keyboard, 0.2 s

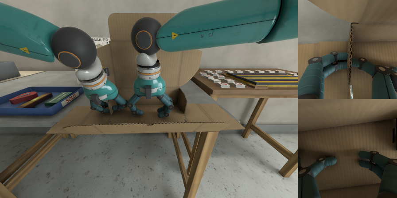R 5 216 317, 3 98 19, 100 -2 -5, 48, tips 0 -33 129, 12 32 131, -12 33 130. L -132 212 343, 3 87 49, 100 -1 -4, 0, tips 0 10 127, 12 -6 130, -12 -6 129. Base. Head 0 26. Camera 220, 0 44 90, 100 0 0

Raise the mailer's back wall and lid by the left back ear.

R> f2 middle 0 -1 -1 L> f4
